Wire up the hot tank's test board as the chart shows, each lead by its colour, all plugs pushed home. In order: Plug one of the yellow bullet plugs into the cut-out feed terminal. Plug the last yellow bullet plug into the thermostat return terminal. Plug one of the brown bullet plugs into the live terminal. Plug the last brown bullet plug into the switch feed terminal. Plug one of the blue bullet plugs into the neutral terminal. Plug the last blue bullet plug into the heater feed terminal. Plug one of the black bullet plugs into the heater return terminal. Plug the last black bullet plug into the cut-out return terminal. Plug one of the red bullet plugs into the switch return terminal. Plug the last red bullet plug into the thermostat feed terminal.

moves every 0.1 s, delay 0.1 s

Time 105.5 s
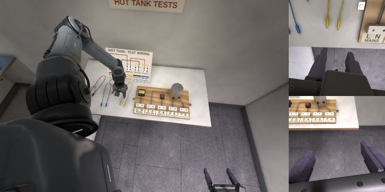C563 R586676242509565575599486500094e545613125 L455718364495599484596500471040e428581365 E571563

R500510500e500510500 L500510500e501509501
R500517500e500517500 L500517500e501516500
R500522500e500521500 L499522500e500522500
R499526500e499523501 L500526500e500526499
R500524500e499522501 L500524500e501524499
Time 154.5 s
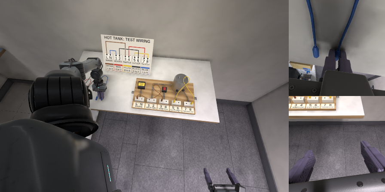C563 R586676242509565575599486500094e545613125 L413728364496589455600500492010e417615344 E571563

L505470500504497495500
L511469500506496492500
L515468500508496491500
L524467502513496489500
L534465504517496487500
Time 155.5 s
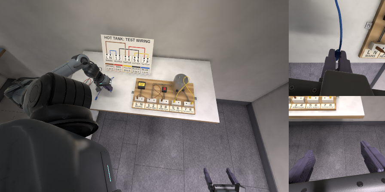C563 R586676242509565575599486500094e545613125 L437698369528596498596472493010e383610308 E571563

L541496505525503495500
L540497498526503496500
L540498491526503498500
L540498485526502499500
L540498481526500500500
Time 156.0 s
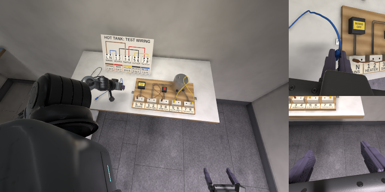C563 R586676241509565575599486500094e545613125 L463695371537582544592473471010e389623282 E571563

L542500478526498502500
L544503477525496503500e544521460
L543508483522495505500e541522483
L538514491518495505500e539524501
L528520496512496504500e534520505
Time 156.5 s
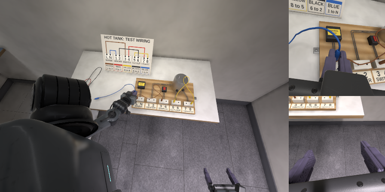C563 R587676241509565575599486500094e545613125 L483695361533557575594489467010e409634259 E571563

L517523498507497503500e527514504
L508523499
L503520500
L501511500
L500504500
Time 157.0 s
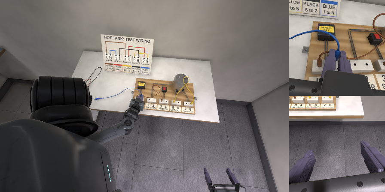C563 R586676242509565575599486500094e545613125 L494707359526545585596500471010e422641262 E571563

hold
hold
hold
hold
hold
L500505500
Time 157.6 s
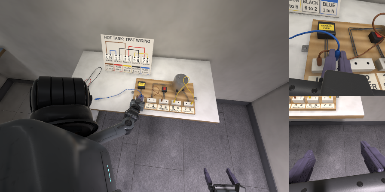C563 R586676241509565575599486500094e545613125 L494708359526546585596500471010e422641262 E571563

L500510500
L500510500
L500507500
L500506500
L500506500
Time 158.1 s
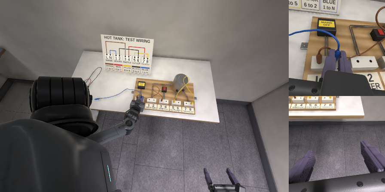C563 R586676242509565575599486500094e545613125 L494712359526546585596500471010e423642263 E571563

L499507499
L499508497
L498510496
L497513495
L497514494
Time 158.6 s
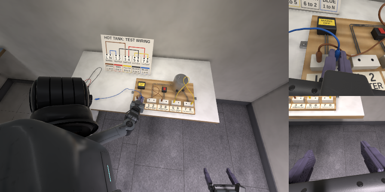C563 R587676242509565575599486500094e545613125 L494714359526544586596500471010e424643263 E571563

L496513493
hold
hold
L497509496
L498506497
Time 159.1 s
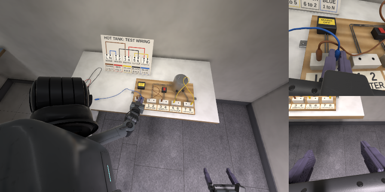C563 R587676242509565575599486500094e545613125 L494716359527542587596499471010e425643263 E571563

L499503499
L500501500
L500500501
hold
hold
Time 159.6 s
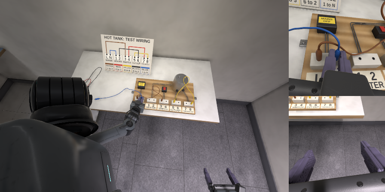C563 R586676241509565575599486500094e545613125 L494715359526545585596500471010e425643264 E571563

L500500500500500500510
L500500500500500500508
hold
hold
hold
hold
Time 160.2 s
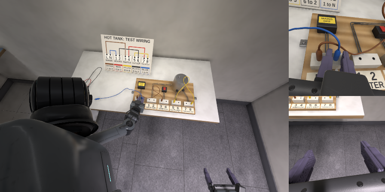C563 R586676241509565575599486500094e545613125 L494715359526546585596500471020e425643264 E571563

L498495496
L495486488
L491475483498503504500
L487464484494507510500
L481459491490510515500
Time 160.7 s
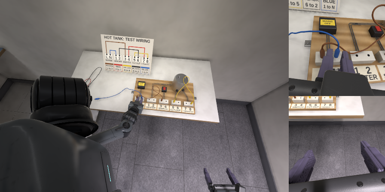C563 R587676241509565575599486500094e545613125 L491707354526549583595503468018e419640259 E571563

L473460500489512518500
L466467514491511518522
L461478531493507517500
L461487545495504514500
L463492551496502511500
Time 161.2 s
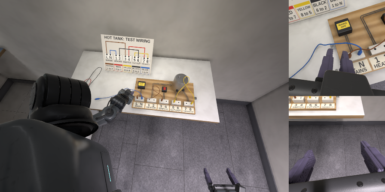C563 R586676241509565575599486500094e545613125 L474689361520570568583525450018e399629265 E571563

L461495550497499510500
L458497548498497509500
L452500537496497509500
L445503519494497509500
L441507497491498509500
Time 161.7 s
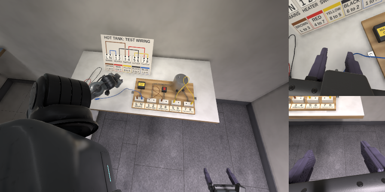C563 R587676242509565575599486500094e545613125 L449688386504577564578537450040e392626282 E571563

L444512476487501509500e486484486
L449516464484505510500e489486485
L453519461482508511500e498496486
L460523464480511511500e499499499
L467524471479512511500
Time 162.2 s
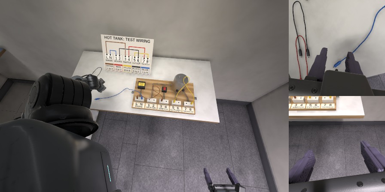C563 R586676241509565575599486500094e545613125 L420696371492591540566535434040e387620275 E571563

L472524482479513511500
L477525491480514511500
L481526496480515511500
L483526498480515511500
L485525500481514510500e510498551
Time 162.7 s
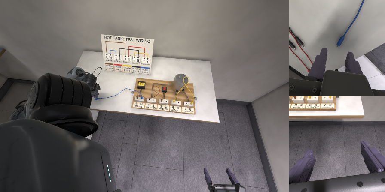C563 R586676241509565575599486500094e545613125 L406710363478597508540516410040e386619293 E571563

L486524500484513509500
L490517500489509507500
L497508499
hold
L500500500499500500500
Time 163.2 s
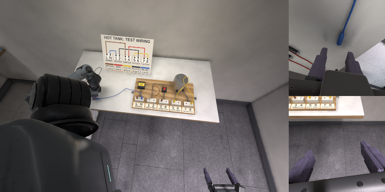C563 R586676242509565575599486500094e545613125 L400719363466594492523500403040e391619311 E571563

L500500500
hold
hold
L504504500500501503483
L507508500499503506500
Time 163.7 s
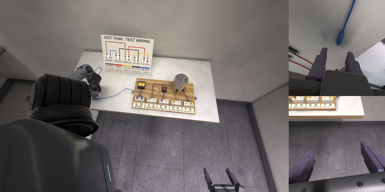C563 R586676241509565575599486500094e545613125 L400719363465593491523500403040e391619312 E571563

L509511501499503507500
L508514500499503507500
L504514500
L501512500
L499510500
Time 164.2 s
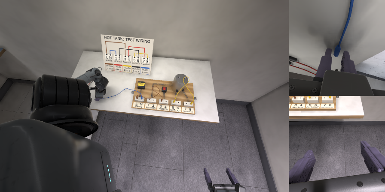C563 R587676241509565575599486500094e545613125 L404725364456589492519500402023e398623316 E571563

L500507500500500500500
L501503500
hold
L501501500500500500477
hold
hold
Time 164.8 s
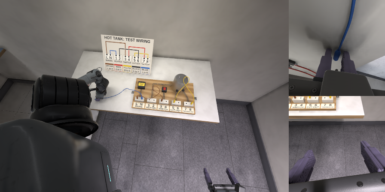C563 R586676242509565575599486500094e545613125 L404728364455589491519500402023e399624317 E571563

hold
hold
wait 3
L504489500502500499500
L509475502505499497500
L515466506511497493500
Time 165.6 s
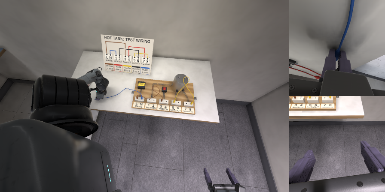C563 R586676242509565575599486500094e545613125 L405726364456589493519501402010e398623316 E571563

L522463511517495489500
L528465515521494487500
L533467518522495485500
L538470520522495484500
L542474520521495483500
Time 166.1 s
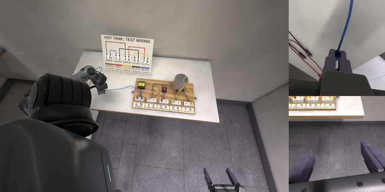C563 R586676241509565575599486500094e545613125 L418707370475595519530527408010e386618302 E571563

L550478516520496481500
L557480511518496480500
L562483505516495478500
L567487500514494477500
L568491494511492476500
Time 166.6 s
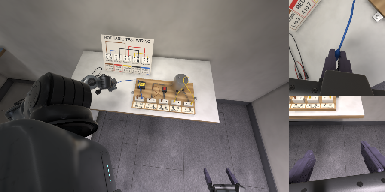C563 R586676242509565575599486500094e545613125 L447695377504586550551542425010e384617291 E571563

L568494490508491476500
L565496486508490476500
L562499484508489477500
L559504481508488477500
L556507479509487478500
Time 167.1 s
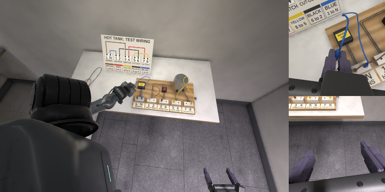C563 R586676242509565575599486500094e545613125 L480692372527571565576526441010e398632281 E571563

L546513477509488481500
L536519477508490484500
L524522482505493489500
L516523487503496494500
L509522493
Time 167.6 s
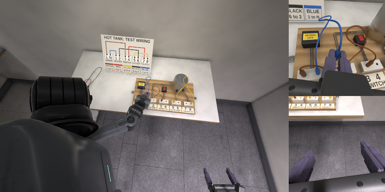C563 R587676241509565575599486500094e545613125 L506701359533547582592501462010e422643267 E571563

L505519497
L501512499
hold
hold
hold
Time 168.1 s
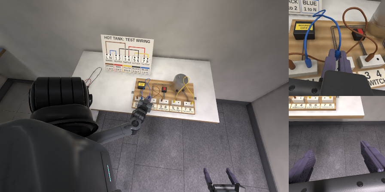C563 R586676242509565575599486500094e545613125 L509709357533546583593500463010e427644267 E571563

hold
L500505501
L500510501
L500509500
L500506500
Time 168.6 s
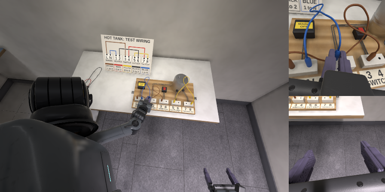C563 R586676242509565575599486500094e545613125 L509711357533546583593500463010e428645267 E571563

L500506500
L500506500
L499506499
L498508499500500500500
L497510498
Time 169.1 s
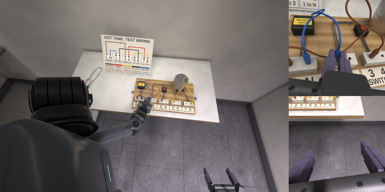C563 R586676242509565575599486500094e545613125 L509714357533545583593500463010e429645268 E571563

L496512497
L495512496
L494513494
hold
hold
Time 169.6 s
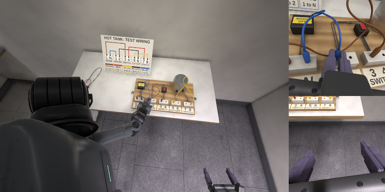C563 R587676242509565575599486500094e545613125 L509716357534542584593499463010e430645268 E571563

L496510496
L497506498
L498503499
L499501500
L499500500
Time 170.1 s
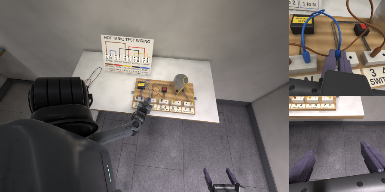C563 R586676242509565575599486500094e545613125 L509716357533544583593500463010e430645268 E571563

hold
L499500500
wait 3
L499500500500500500510
L499500500500500500508
hold
hold
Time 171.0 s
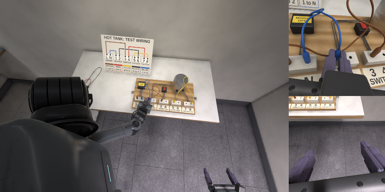C563 R587676241509565575599486500094e545613125 L509716357533545583593500463010e429645268 E571563

hold
hold
L499496496
L496489489
L493479483500500501500
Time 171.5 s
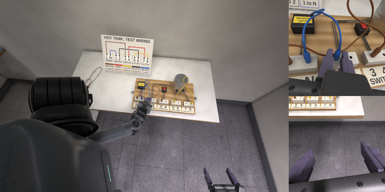C563 R587676242509565575599486500094e545613125 L508715357533545583593500463018e429645268 E571563

L493470480500500503500
L489461484503500504500
L483453491507501502500e473486487
L475450498510502501522e466483492
L470451501511502500500e464479494
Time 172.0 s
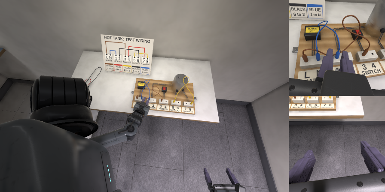C563 R587676241509565575599486500094e545613125 L502696348532543584593505463018e418639259 E571563

L469456502504501500500e464476495
L469463502492499501500e467475496
L472471502484498503500
L478479500479498504500
L482484499478499505500
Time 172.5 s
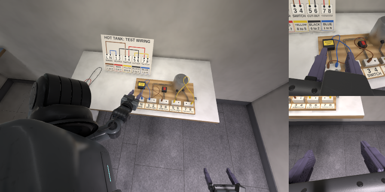C563 R586676242509565575599486500094e545613125 L486674349531548582592506462040e400626256 E571563

L483486498478499505500
L486489498483499504500
L493495499492499502500
hold
hold
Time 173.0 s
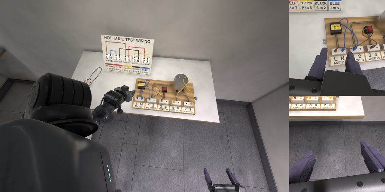C563 R586676242509565575599486500094e545613125 L478667348525574562593500463040e393623262 E571563

hold
hold
B499500499
B491504494
B478510486
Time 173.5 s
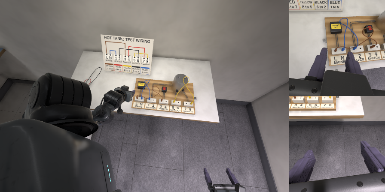C563 R587676242509565575599486500094e545613125 L478667348525574562593500463040e393623262 E571563

B465515478
B457518472
B457519472
B464516476
B476510484
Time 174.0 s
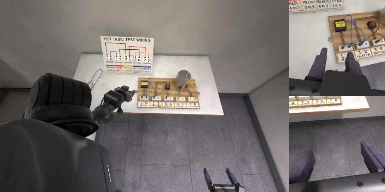C563 R586676241509565575599486500094e549613125 L477667348524574562593500463040e395623262 E571563

hold
hold
hold
hold
hold
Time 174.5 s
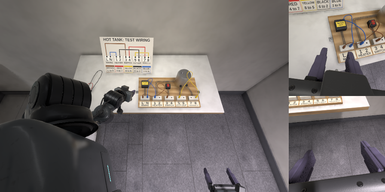C563 R587676242509565575599486500094e545613125 L478667348525574562593500463040e393623262 E571563

hold
hold
R500503500 L500503500
R500509500e500509500 L500509500e500509500
R500517500e500518500 L500517500e500518500
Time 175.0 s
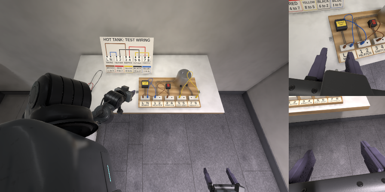C563 R587677242509565575599486500094e545613125 L478668348525574562593500463040e393623262 E571563

R499523500e500522500 L500523500e499521500
R500524500e499522501 L500524500e499520501
R500523500e500521501 L500522500e499519501
R500520500e500519500 L500519500e500519500
R500516500e500518499 L500517500e500519499
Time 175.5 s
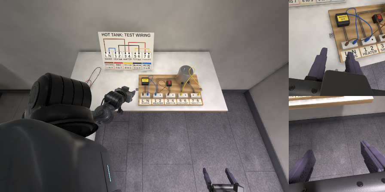C563 R586678242509565575599486500094e545613125 L478669348525574562593500463040e393622263 E571563

R500511500e501517498 L500512500e501520499
R500505500 L500505500
hold
hold
hold
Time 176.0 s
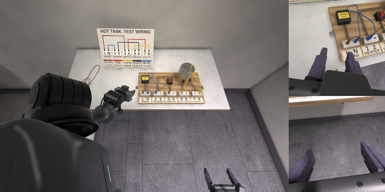C563 R587676242509565575599486500094e545613125 L478667348525574562593500463040e393623262 E571563

hold
L490499506511500502500
L479497513521499503500
L474497513524498505500
R500500500 L473496515525498506500
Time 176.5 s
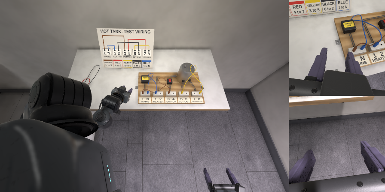C563 R586676241509565575599486500094e545613125 L472666352522561576593511465040e393621258 E571563

L472496515525497506500
L468496516525495508500
L461497519522492510500
L456498524517490512500
L455500534508488512500
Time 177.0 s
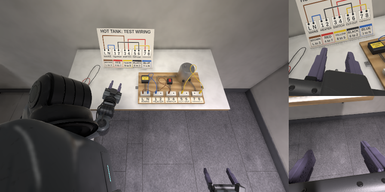C563 R586676241509565575599486500094e545613125 L453665362506524597591538485040e394619252 E571563

L456503543500486511500
L459505548493485510500
L461506549487485509500e507520538
L462507547483485507500e506518543
L462507544480484506500e509517545
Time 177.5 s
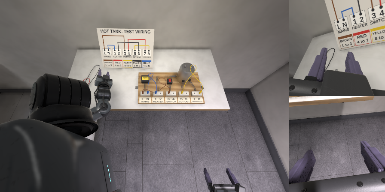C563 R586676241509565575599486500094e545613125 L429667386476530592583556503040e398629265 E571563

L462508535479485505500e510514544
L463509525478486504500
L463511511477487503500
L464512500476488501500
L464514488476490499500
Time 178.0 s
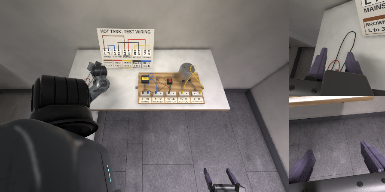C563 R586676242509565575599486500094e545613125 L408672400451560563577564500040e402635287 E571563

L465515479476492497500
L467517473476493494500
L470518472476494492500
L473520475477497490500
L475521481477498489500
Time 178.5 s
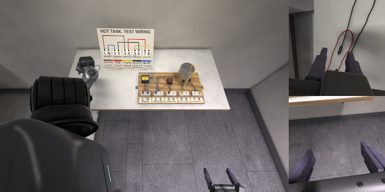C563 R586676242509565575599486500094e545613125 L390681388452585522584552483040e408638289 E571563

L478522489477499488500
L479521498479500487500
L480522502480500486500
L482523504480500486500
L485522504483501487500
